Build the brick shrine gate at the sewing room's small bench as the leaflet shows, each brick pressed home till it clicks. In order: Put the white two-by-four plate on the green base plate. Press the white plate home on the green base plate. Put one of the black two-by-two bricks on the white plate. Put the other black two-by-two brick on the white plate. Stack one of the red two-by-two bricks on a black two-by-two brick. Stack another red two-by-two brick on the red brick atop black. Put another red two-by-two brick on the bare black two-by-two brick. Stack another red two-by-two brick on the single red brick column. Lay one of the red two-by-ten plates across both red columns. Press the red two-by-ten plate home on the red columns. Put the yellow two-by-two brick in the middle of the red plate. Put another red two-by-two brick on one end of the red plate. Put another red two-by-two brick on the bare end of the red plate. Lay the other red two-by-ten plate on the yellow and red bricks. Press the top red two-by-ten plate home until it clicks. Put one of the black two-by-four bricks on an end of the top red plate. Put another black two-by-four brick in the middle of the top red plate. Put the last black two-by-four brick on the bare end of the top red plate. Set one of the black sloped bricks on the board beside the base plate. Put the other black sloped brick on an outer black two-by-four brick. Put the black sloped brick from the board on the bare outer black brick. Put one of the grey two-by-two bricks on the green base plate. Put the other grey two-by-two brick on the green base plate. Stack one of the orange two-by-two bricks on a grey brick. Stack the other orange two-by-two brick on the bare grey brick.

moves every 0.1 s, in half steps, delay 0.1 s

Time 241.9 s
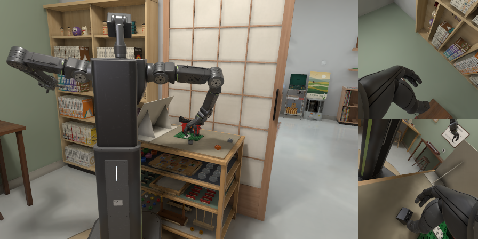C515 R523628631500600501401500510041t512513604i520566605m505566605r492533555l482533550e552528586 L268560661452571552548571448041t513488604i520434605m505434605r492467555l482467550e296508561

hold
R500502498
R500506498
R500514498
R500530498
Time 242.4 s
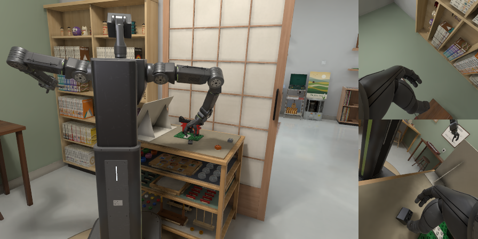C515 R523629630500600501401500510041t512513604i520566605m505566605r492533555l482533550e552528586 L268560661452571552548571448041t513488604i520434605m505434605r492467555l482467550e296508561

R500548500
R500554500
R500548498
R500534498500500500500
hold
